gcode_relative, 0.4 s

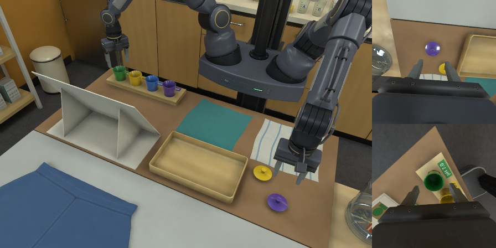R 256 -587 116, 0 1 -100, -87 49 0, 78. L 582 254 148, -1 0 -100, 1 -100 0, 56. Base. Camera 1170 180 822, -66 -30 -69, -43 90 3

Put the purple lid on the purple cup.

T2 G91 G1 X3.9 Y8.5 Z-41.9 A0.0 B0.0 C0.0 S39.9
